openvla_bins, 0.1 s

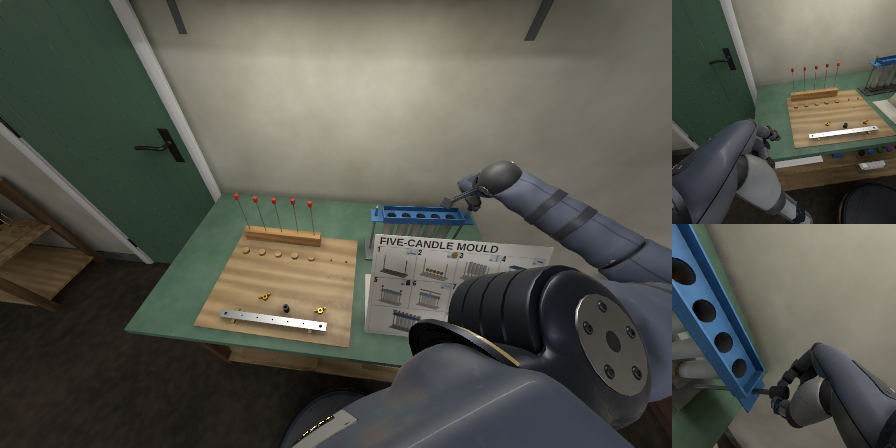R 404 -57 664, 50 54 68, -13 -73 67, 4, tips 15 33 124, 16 59 126, 6 45 62, -10 42 56, -22 42 51. L -480 235 270, 49 56 66, 9 73 -68, 72, tips 15 12 123, 16 -105 124, 6 -43 74, -10 -40 66, -22 -39 60. Base. Head -35 47. Camera 691, 0 -68 -73

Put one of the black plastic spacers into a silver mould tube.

128 129 130 128 128 128 0 128 128 128 128 128 128 128 128 128 128 128 128 128 128 128 128 128 128 128 128 128 190 128 128 128 128 128 128 128 128 128 128 128 128 128 128 128 128 128 128 128 128
